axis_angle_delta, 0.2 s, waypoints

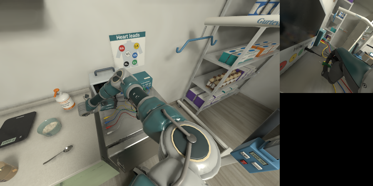R 537 -315 887, 1 -46 -89, -42 -81 41, 1, tips 19 34 106, 19 55 108, 7 46 62, -10 43 56, -22 42 50. Base. Head -53 44. Camera 104 -69 1473, 43 -57 -70, -80 -60 0

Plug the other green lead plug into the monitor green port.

position: 0.0 0.0 0.0; gripper: 0.0; thumb: 0.0 0.9 -0.5; index: 0.1 -0.8 -0.5; middle: 0.0 -0.1 0.1; ring: 0.0 -0.1 0.0; little: 0.1 0.0 0.0
base: 0.0 0.0 0.0
